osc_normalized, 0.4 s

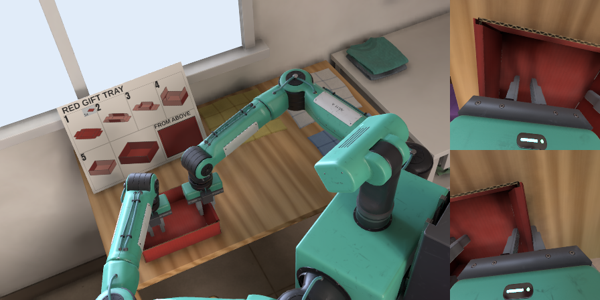R 551 17 785, 0 1 -100, -51 -86 -1, 27. L 632 157 775, 1 0 -100, -49 -87 0, 24. Base. Camera -170 663 2040, 47 -50 -72, -79 -61 -9

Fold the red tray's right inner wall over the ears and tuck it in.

[-0.016, -0.027, 0.003, 0.009, -0.005, -0.008, 0.71, 0.000, 0.000, 0.000, 0.000, 0.000, 0.000, 0.56, 0.000, 0.000, 0.000]
